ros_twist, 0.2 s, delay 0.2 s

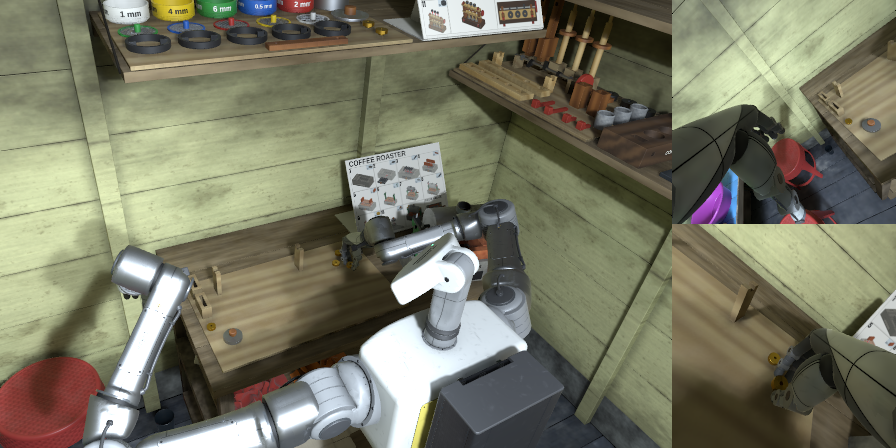R 698 -214 55, 0 0 -100, 100 2 0, 19, tips 16 33 135, 26 67 136, 7 69 135, -11 44 66. L 484 470 320, 0 0 -100, -100 0 0, 104, tips 9 10 133, 25 -112 135, 7 -113 135, -11 -113 131. Base. Camera -462 582 1202, 69 -43 -58, -49 -87 7

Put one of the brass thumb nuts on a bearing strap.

right_twist: {linear: {x: -0.034, y: -0.179, z: 0.177}, angular: {x: -0.01, y: -0.02, z: 0.30}}
right_gripper: {position: 0.004}
right_thumb: {thumb_x: 0.000, thumb_y: 0.015, thumb_z: -0.005}
right_index: {index_x: 0.000, index_y: 0.000, index_z: 0.000}
right_middle: {middle_x: 0.001, middle_y: -0.007, middle_z: -0.004}
right_ring: {ring_x: 0.000, ring_y: 0.001, ring_z: -0.009}
left_twist: {linear: {x: -0.002, y: -0.001, z: 0.001}, angular: {x: 0.00, y: 0.00, z: 0.00}}
left_gripper: {position: 0.104}
left_thumb: {thumb_x: 0.000, thumb_y: 0.000, thumb_z: 0.000}
left_index: {index_x: 0.000, index_y: 0.000, index_z: 0.000}
left_middle: {middle_x: 0.000, middle_y: 0.000, middle_z: 0.000}
left_ring: {ring_x: 0.000, ring_y: 0.000, ring_z: 0.000}
cmd_vel: {linear: {x: 0.000, y: 0.000}, angular: {z: 0.00}}
